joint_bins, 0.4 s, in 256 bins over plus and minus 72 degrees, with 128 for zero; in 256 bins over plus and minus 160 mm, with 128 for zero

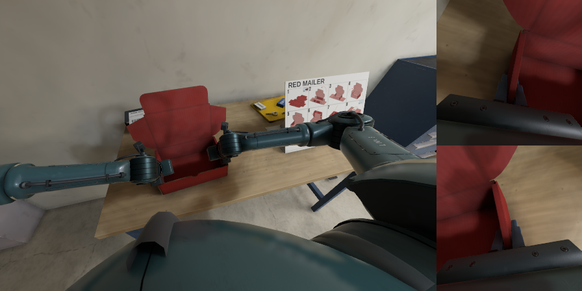R joints 68 44 -93 115 34 -74 83, 483 -158 26, 55 -2 -83, -4 -100 -1, 11. L joints 82 29 -110 112 39 -73 99, 474 82 27, 56 0 -83, 1 -100 0, 10. Torso joints 370. Base. Head -19 46. Camera 101 -26 499, 66 -23 -72, -32 -95 0

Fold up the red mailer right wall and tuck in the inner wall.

131 130 130 133 131 124 127 60 129 129 129 130 129 127 127 59 128 128 128 128 128 128
